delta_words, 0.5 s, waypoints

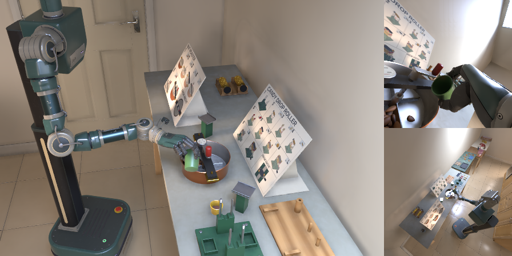R -3 925 1107, 59 73 -36, 62 -69 -37, 50, tips 16 12 124, 23 78 125, 6 77 125, -10 42 56, -22 42 51. Base. Camera 1048, 0 58 82, 100 0 0

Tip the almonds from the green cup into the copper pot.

R right 4 up 10 near 5 tipaway 41 ccw 3 tipright 6 close 15t501519498i499491499m501492498r500500500l501499501 B500500500
